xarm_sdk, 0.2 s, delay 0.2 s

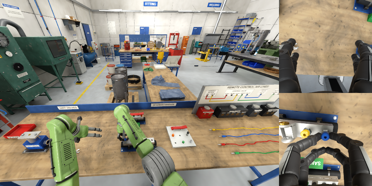R 533 78 97, 0 0 -100, -11 99 0, 12, tips 18 -14 146, 18 14 146, -18 6 142, -18 -6 142. L 516 314 157, 38 -9 -92, 11 -98 15, 126, tips 18 74 147, 18 -74 147, -18 -74 147, -18 74 147. Base. Camera 124 -3 738, 84 -5 -54, -6 -100 0
right.set_servo_cartesian([533.2, 77.8, 96.7, 180.0, -0.1, -173.6])
right.set_gripper_position(81)
right.move_thumb(18.0, -13.9, 145.7)
right.move_index(18.4, 14.1, 145.6)
right.move_middle(-18.4, 5.6, 142.3)
right.move_ring(-18.4, -5.5, 142.3)
left.set_servo_cartesian([516.4, 313.8, 157.1, 171.0, -21.3, 9.8])
left.set_gripper_position(850)
left.move_thumb(18.4, 74.0, 146.6)
left.move_index(18.4, -74.1, 146.5)
left.move_middle(-18.4, -74.1, 146.5)
left.move_ring(-18.4, 74.1, 146.5)
base.move(0.0, 0.0, 0.0)

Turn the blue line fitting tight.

right.set_servo_cartesian([530.7, 66.7, 97.0, 180.1, 0.2, -210.4])
right.set_gripper_position(0)
right.move_thumb(18.3, 0.5, 139.0)
right.move_index(18.4, -6.6, 135.9)
right.move_middle(-18.4, -6.0, 136.5)
right.move_ring(-18.4, 6.0, 136.6)
left.set_servo_cartesian([516.1, 313.7, 157.4, 171.1, -21.3, 9.8])
base.move(-0.1, -0.1, 0.0)
